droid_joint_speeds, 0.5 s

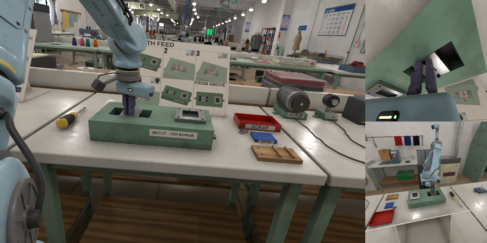R joints -20 36 -32 103 9 57 -13, 565 -15 77, 0 0 -100, 42 91 0, 7. Torso joints 436. Base. Camera -56 -173 298, 93 -1 -36, 3 -100 8

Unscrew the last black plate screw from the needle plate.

[0.42, -0.11, 0.60, 0.03, -0.43, -0.12, -1.78, 1.00, 0.001, 0.000, 0.000, 0.000]
